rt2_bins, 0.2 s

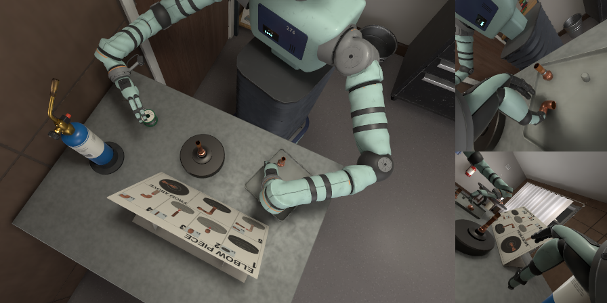R 575 -173 165, 22 53 -82, 33 75 57, 81, tips 13 -10 103, 18 89 104, 3 90 105. L 436 262 55, 2 1 -100, 71 70 2, 39, tips 13 -13 104, 18 -65 105, 3 -65 105. Base. Camera 689 314 979, -23 -22 -95, -68 74 -1

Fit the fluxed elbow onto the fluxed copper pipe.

0 128 128 128 128 128 128 0 128 128 128 128 128 128 128 128 128 127 129 117 126 131 126 135 128 128 128 128 128 128 128 128 128 128 128 128
